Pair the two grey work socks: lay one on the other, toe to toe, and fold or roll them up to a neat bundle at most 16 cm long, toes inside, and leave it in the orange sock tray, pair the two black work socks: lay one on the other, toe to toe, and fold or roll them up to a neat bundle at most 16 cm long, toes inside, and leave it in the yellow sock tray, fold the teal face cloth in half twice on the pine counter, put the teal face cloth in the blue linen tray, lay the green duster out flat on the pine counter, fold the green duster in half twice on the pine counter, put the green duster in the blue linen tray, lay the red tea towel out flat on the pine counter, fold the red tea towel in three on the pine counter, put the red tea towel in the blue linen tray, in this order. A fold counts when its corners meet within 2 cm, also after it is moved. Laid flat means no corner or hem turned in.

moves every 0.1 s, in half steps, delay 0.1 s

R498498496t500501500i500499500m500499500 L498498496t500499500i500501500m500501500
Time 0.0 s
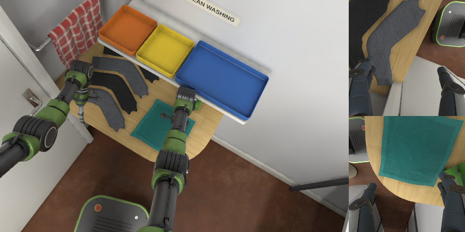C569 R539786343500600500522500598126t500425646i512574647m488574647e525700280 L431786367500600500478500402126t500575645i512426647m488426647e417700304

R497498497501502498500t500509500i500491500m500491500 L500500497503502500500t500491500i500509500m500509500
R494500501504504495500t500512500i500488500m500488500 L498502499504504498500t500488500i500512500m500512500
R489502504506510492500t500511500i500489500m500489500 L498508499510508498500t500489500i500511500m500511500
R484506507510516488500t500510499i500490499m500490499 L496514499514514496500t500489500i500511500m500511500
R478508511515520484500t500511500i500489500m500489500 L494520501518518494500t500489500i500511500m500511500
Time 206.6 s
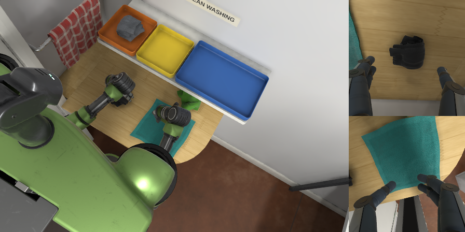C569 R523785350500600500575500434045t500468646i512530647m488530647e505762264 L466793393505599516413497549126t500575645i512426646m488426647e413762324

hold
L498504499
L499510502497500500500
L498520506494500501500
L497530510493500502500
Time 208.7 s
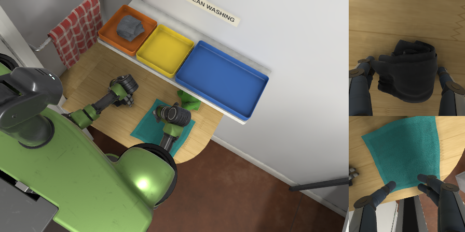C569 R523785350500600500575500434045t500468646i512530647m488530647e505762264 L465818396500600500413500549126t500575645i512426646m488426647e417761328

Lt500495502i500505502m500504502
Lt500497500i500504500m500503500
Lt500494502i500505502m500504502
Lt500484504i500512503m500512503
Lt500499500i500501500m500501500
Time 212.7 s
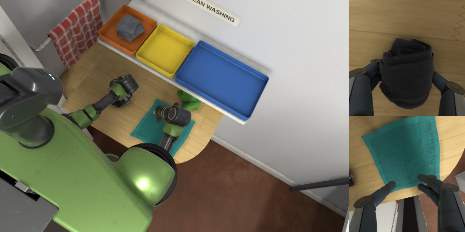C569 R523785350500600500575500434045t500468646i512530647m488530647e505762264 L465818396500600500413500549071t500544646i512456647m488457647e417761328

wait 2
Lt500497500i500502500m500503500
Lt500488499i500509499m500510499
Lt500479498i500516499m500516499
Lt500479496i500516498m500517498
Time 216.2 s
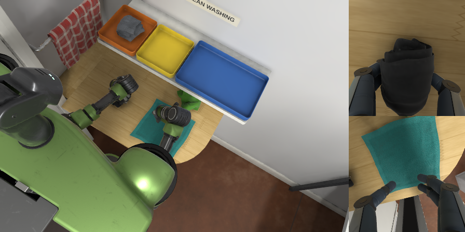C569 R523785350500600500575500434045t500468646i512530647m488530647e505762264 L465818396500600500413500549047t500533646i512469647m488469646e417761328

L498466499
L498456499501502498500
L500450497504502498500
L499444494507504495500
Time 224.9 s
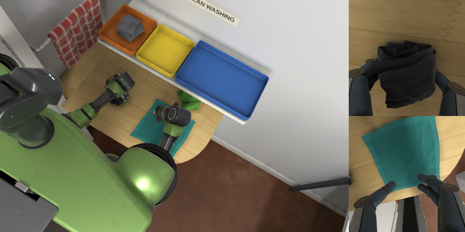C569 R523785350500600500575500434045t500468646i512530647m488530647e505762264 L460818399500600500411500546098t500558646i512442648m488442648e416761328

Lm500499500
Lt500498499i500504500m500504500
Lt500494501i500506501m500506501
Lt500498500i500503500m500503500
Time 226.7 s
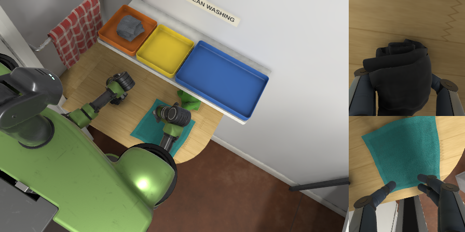C569 R523785350500600500575500434045t500468646i512530647m488530647e505762264 L460818399500600500411500546031t500522642i512474644m488474644e416761328

Lt500524503i500480502m500480502
Lt500521501i500483501m500483501
Lt500512500
hold
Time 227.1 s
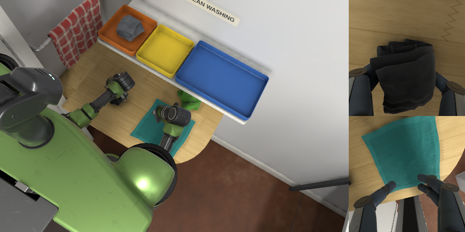C569 R523785350500600500575500434045t500468646i512530647m488530647e505762264 L460818399500600500411500546074t500547645i512456646m488455647e416761328

Li500498500
Lt500498500i500501500m500501500
Lt500494500i500505500m500504500
Lt500489500i500509500m500508500
Lt500487499i500511499m500511499
Lt500490499
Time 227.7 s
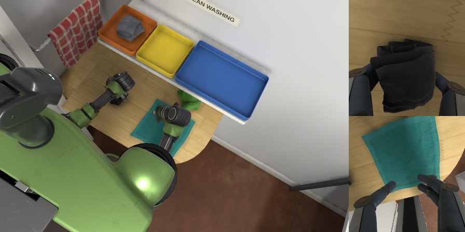C569 R523785350500600500575500434045t500468646i512530647m488530647e505762264 L460818399500600500411500546063t500540645i512460646m488459646e416761328

Lt500493500i500507500m500507500
hold
Lt500500501i500501501m500501501
Lt500505501i500496501m500497501
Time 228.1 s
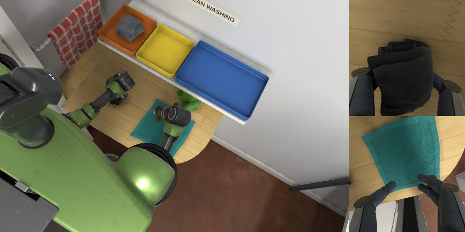C569 R523785350500600500575500434045t500468646i512530647m488530647e505762264 L460818399500600500411500546048t500532645i512468646m488467646e416761328

Lt500508500i500493500m500495500
Lt500507500i500494500m500495500
hold
hold
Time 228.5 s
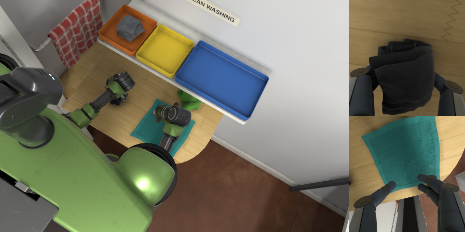C569 R523785350500600500575500434045t500468646i512530647m488530647e505762264 L460818399500600500411500546060t500539645i512462646m488462647e416761328

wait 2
Lt500492499i500506499m500506499
Lt500485498i500511499m500511499
Lt500480496i500516498m500516498
Lt500485497i500513498m500513498
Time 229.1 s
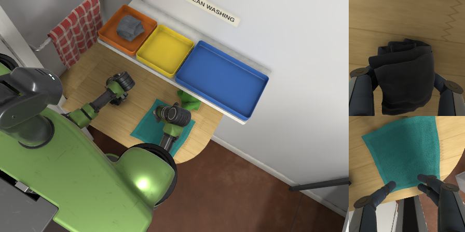C569 R523785350500600500575500434045t500468646i512530647m488530647e505762264 L460818399500600500411500546051t500533645i512466646m488466646e416761328

Lt500492499i500509499m500509499
Lt500497501
Lt500502502i500500501m500500501
Lt500508502i500494501m500495501
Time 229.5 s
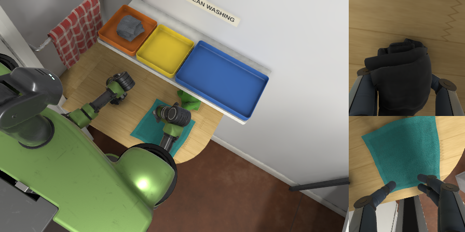C569 R523785350500600500575500434045t500468646i512530647m488530647e505762264 L460818399500600500411500546026t500521643i512478645m488477645e416761328

Lt500511502i500491502m500492502
Lt500510501i500492501m500492501
Lt500507501
Lt500502500i500498500m500498500
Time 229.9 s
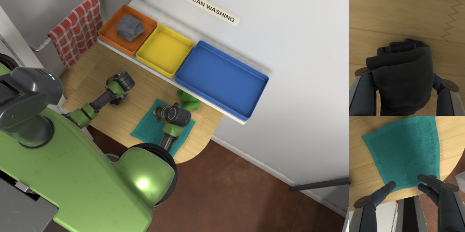C569 R523785350500600500575500434045t500468646i512530647m488530647e505762264 L460818399500600500411500546043t500531645i512470646m488470647e416761328

hold
Lt500497500i500503500m500503500
Lt500492498i500506499m500507499
Lt500483495i500513497m500513497
Lt500479494i500516496m500516496
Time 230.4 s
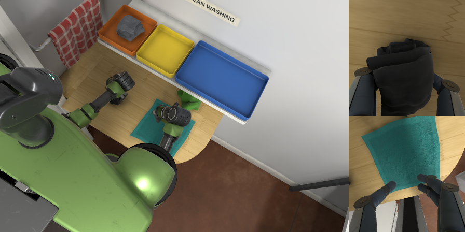C569 R523785350500600500575500434045t500468646i512530647m488530647e505762264 L460818399500600500411500546039t500528644i512472646m488472646e416761328

Lt500486496
Lt500494499i500506499m500507499
Lt500499501i500503501m500504500
Lt500501502i500500501m500501501
Lt500506503i500496502m500496502
Lt500502502i500499501m500500501
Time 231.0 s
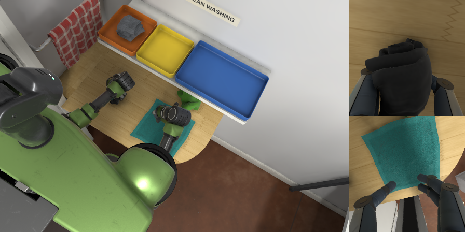C569 R523785350500600500575500434045t500468646i512530647m488530647e505762264 L460818399500600500411500546018t500517643i512482645m488482645e416761328

Lt500496500i500503500m500504500
Lt500487496i500510498m500510497
Lt500482493i500514496m500514495
Lt500488495i500510497m500511497
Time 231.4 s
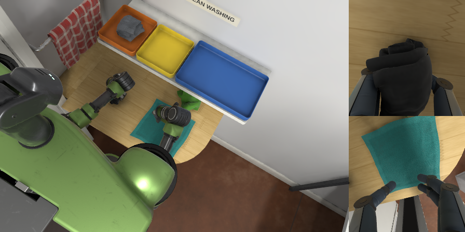C569 R523785350500600500575500434045t500468646i512530647m488530647e505762264 L460818399500600500411500546013t500514643i512484645m488484645e416761328

Lt500494498i500505498m500507498
Lt500498500i500503500m500504500
Lt500499501i500501500m500503500
Lt500500501i500501500m500502500
Li500501500
Lt500499500m500502500
Lt500499500i500500501m500501500
Lt500500501
hold
Lt500499500
Lm500502500
hold
L501494498
L501490498
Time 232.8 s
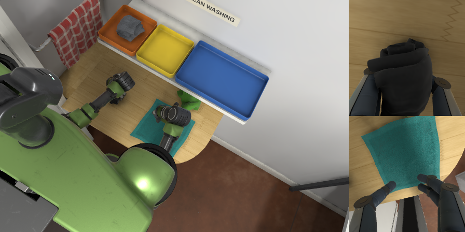C569 R523785350500600500575500434045t500468646i512530647m488530647e505762264 L460818399500600500411500546016t500517646i512484647m488483647e416761328

L500482500
L498476499
L498468499
L497464497
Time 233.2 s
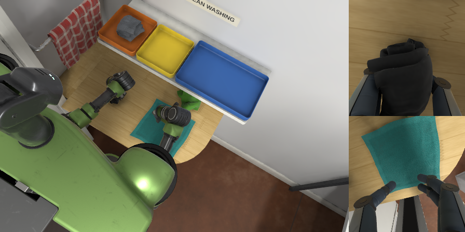C569 R523785350500600500575500434045t500468646i512530647m488530647e505762264 L460815399500600500411500546016t500517646i512484647m488483647e416761328

L500462497503502500500
L500462497504504498500
L502462494507506495500
L502462491508506494500
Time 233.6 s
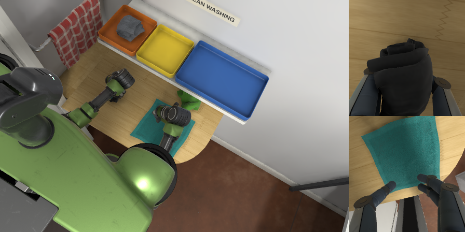C569 R523785350500600500575500434045t500468646i512530647m488530647e505762264 L460810399500600501412500547016t500517646i512484647m488483647e416761327

L504464488508506494500
L504468488508506494500
L505476491
L503482493
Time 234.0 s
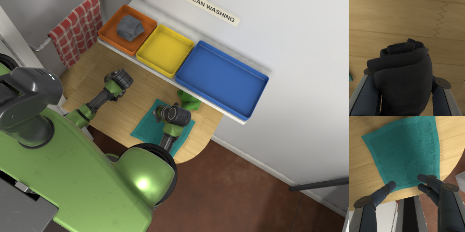C569 R523785350500600500575500434045t500468646i512530647m488530647e505762264 L461805397504600505413501550016t500517646i512484647m488483647e414761325

L504488495503502497500
L501494496
hold
hold
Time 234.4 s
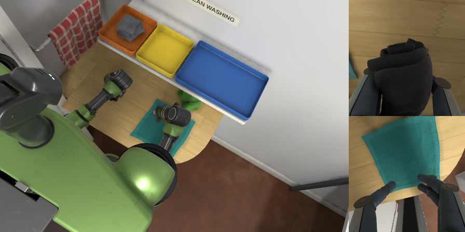C569 R523785350500600500575500434045t500468646i512530647m488530647e505762264 L462803397505600507414501551016t500517646i512484647m488483647e413762324

hold
L500494497
L499490494503502500500
L500484487504504498500
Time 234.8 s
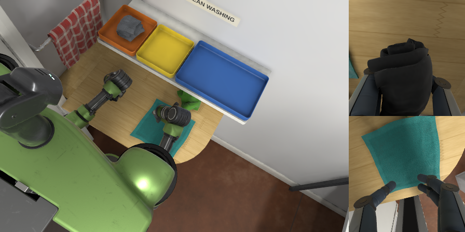C569 R523785350500600500575500434045t500468646i512530647m488530647e505762264 L462802397506600507414501551016t500517646i512484647m488483647e413762324

L500478482505506497500
L500472477507508495500
L502468476507510495500
L502468476508510496500
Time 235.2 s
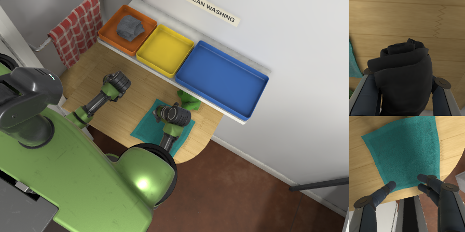C569 R523785350500600500575500434045t500468646i512530647m488530647e505762264 L462799394508599510416501554016t500517646i512484647m488483647e410762322

L502472478508508496500
L501476483505506497500
L500482487
L499488492501502498500
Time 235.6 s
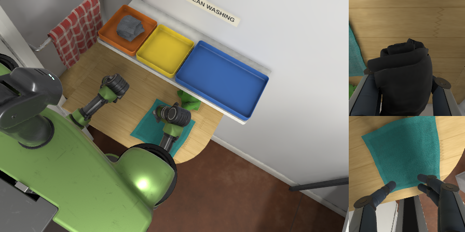C569 R523785350500600500575500434045t500468646i512530647m488530647e505762264 L463795391510599513418501558016t500517646i512484647m488483647e408762320

L499494494501502498500
hold
hold
hold
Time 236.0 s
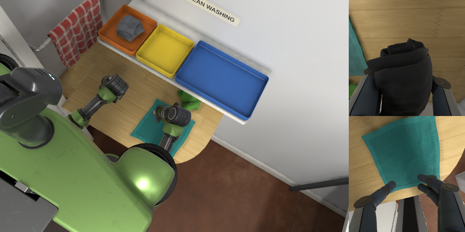C569 R523785350500600500575500434045t500468646i512530647m488530647e505762264 L463794391511599513419501558016t500517646i512484647m488483647e407762319

R498496499 L498496499
R498488499e500488500 L498486499e500488500
R498474499e500474500 L498472499e500474500
R500456497e498458499 L498456499e500458500
R500442497e500448500 L500442497e502448501
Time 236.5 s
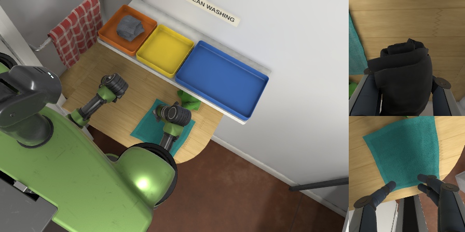C569 R523782350500600500575500434045t500468646i512530647m488530647e505759264 L463791391511599513419501558016t500517646i512484647m488483647e407759319

R500432497e502444504 L500432497e503444503
R498432499e502442504 L500434497e503442503
R498434499e500442503 L498434499e503442503
R498438499e502442501 L498438499e502442501
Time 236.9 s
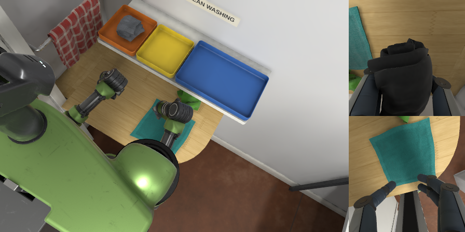C569 R523773350500600500575500434045t500468646i512530647m488530647e505752264 L463782391511598513419501558016t500517646i512484647m488483647e408752319

R498442499e500442500 L498442499e500442500
R498444499e500442500 L498444499e500442500
R500444497e498442499 L498444499e500442500
R500442497e498442499 L498442499e500442500
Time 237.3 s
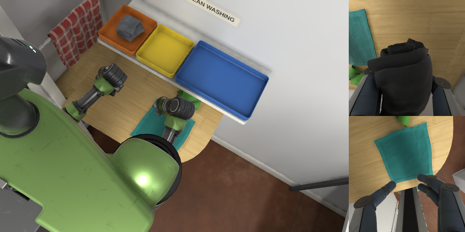C569 R523763350500600500575500434045t500468646i512530647m488530647e505741265 L463772391511599513419501558016t500517646i512484647m488483647e408741319

R500440497e500442500 L500440497e500442500
R498440499e500442500 L500440497e500442500
R498440499e500442500 L500440497e500442500
R498442499e500442500 L498440499e500442500
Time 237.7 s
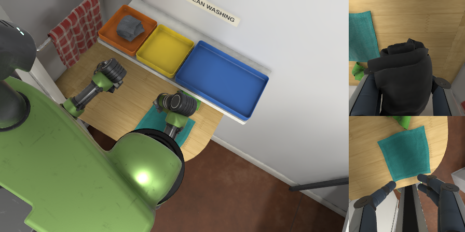C569 R523754350500600500575500434045t500468646i512530647m488530647e505732265 L463763391511599513419501558016t500517646i512484647m488483647e408732319

R498444499e498442499 L498444499e500442500
R498454499e497442495 L498454499e498442499
R500468497e497456495 L498468499e497456497
hold
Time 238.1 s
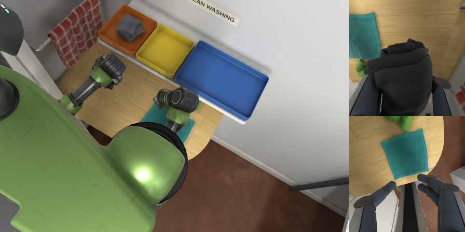C569 R523747350500600500575500434045t500468646i512530647m488530647e505725264 L463756391511599513419501558016t500517646i512484647m488483647e408725319

hold
hold
hold
R504498495501504498500 L501486496503502500500
R509498489501508498500 L502474494504504498500
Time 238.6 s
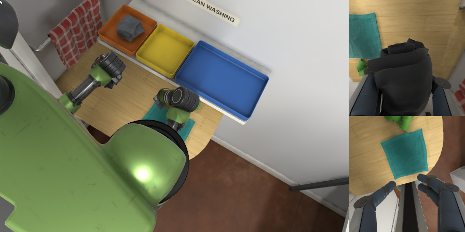C569 R523746349500600500575500434045t500468646i512530647m488530647e504722264 L463754391511599513419501558016t500517646i512484647m488483647e407722319

R519500480500514500500 L508454491507508495500
R527500473500518500500 L510440488509512495500
R535502467500524500500 L517424485512516492500
R540504463498528499500 L518416484515518491500
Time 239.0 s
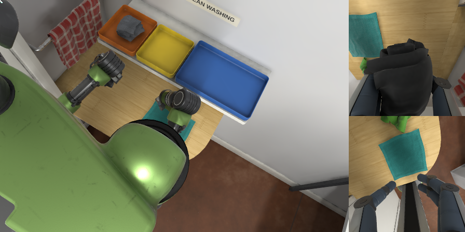C569 R526746347500600500570500429045t500468646i512530647m488530647e503721261 L464748390514598516421501562016t500517646i512484647m488483647e406722319

R542502464498532499500 L522414482515520491500
R542502464498532499500 L525416482515520491500
R541502469501532498500 L528420481513520490500
R538500472501532498500 L533422485512518492500
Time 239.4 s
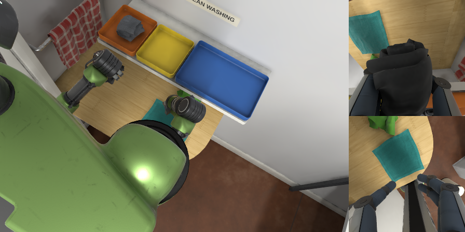C569 R533746342500600500557500418045t500468646i512530647m488530647e500721258 L468735388520595522428499570016t500517646i512484647m488483647e407722319

R536500475501534498500 L540424492511518493500
R535498477498534499500 L550424502508516494500
R533498478498536499500 L561426514507514495500
R532498480500536500500 L571432524507514495500
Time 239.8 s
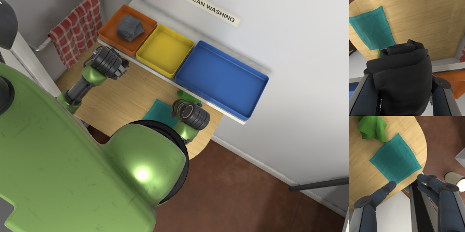C569 R538747338500600500542500409045t500468646i512530647m488530647e498721256 L474723387526593525435497576016t500517646i512484647m488483647e413722323

R528500481500536500500 L574442532505514497500
R525500482500534500500 L578454535505514497500
R520498485501530498500 L576470536504510498500
R519498487501526498500 L575482538502508501500
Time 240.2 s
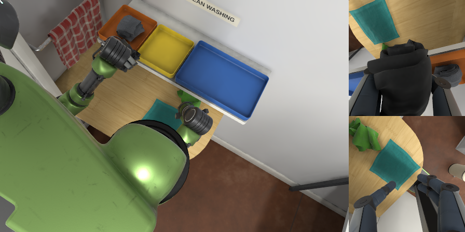C569 R543747336500600500526500403045t500468646i512530647m488530647e496720255 L485715391529592526440497580016t500517646i512484647m488483647e423720329

R514498489501522498500 L574492539496504505500
R513498490498518499500 L577498542495502506500
R512498492498516499500 L577502545494500508500
R509498492500516500500 L577504547494500508500
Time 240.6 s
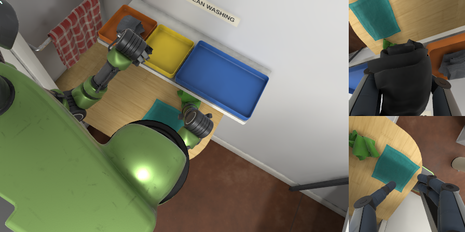C569 R546747334500600500512500401045t500468646i512530647m488530647e495720254 L498713398528593524443496582016t500517646i512484647m488483647e437716337

R508500494500516500500 L573506546494500508500
R504500495500514500500 L566508543495500506500
R501498496500510500500 L553508536496500505500
R500498497500508500500 L540506527497500503500
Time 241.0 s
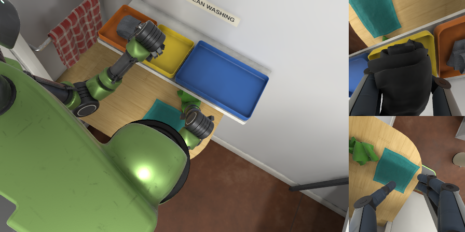C569 R547747333500600500504500400045t500468646i512530647m488530647e494720254 L510715406523595521443496582016t500517646i512484647m488483647e447711344

L522504518
hold
L500500503
R497498497
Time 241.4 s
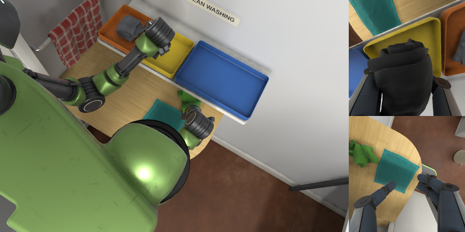C569 R548747333500600500501500400045t500468646i512530647m488530647e494720254 L514716409522596520443496582016t500517646i512484647m488483647e450709345

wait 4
R497498500
hold
hold
hold
L500498503497500500500
L504498511496498502500
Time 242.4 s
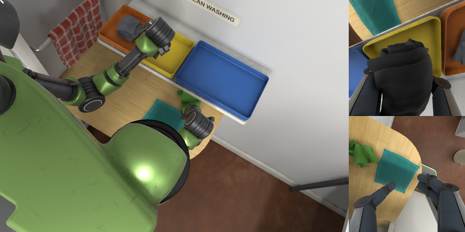C569 R547746333500600500501500400045t500468646i512530647m488530647e494720254 L514715409522596519443497582016t500517646i512484647m488483647e450709345

L506500521495496503500
R497500500 L510504529493494505500
L512508536492492506500
L514510537492492506500
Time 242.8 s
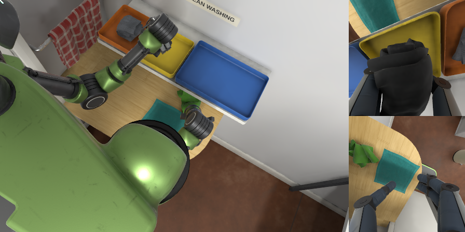C569 R547747333500600500501500400045t500468646i512530647m488530647e494720254 L516716412520596517441498581016t500517646i512484647m488483647e452707348

L514514537491492508500
R497498497 L511516534491490508500
L507518529491490508500
L504520524491490508500
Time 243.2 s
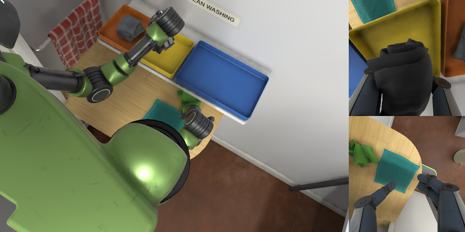C569 R547747333500600500501500400045t500468646i512530647m488530647e494720254 L518718418515598513437499578016t500517646i512484647m488483647e456703353

L503522518491492508500
L501528514491492508500
L500532513491492508500
L500538510494492508500
